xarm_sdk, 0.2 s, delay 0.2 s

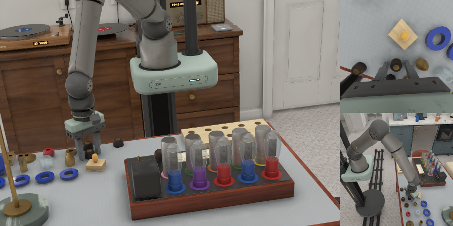R 473 -285 15, -1 0 -100, 50 -86 0, 46. Base. Camera 1767 -186 675, -91 11 -39, 15 99 -7
arm.set_servo_cartesian([473.2, -284.8, 15.0, -179.8, 0.2, 30.1])
arm.set_gripper_position(358)
base.move(0.0, 0.0, 0.0)

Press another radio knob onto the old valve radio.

arm.set_servo_cartesian([472.7, -284.7, 15.2, -180.1, -0.2, 30.1])
arm.set_gripper_position(335)
base.move(0.0, 0.2, 0.0)
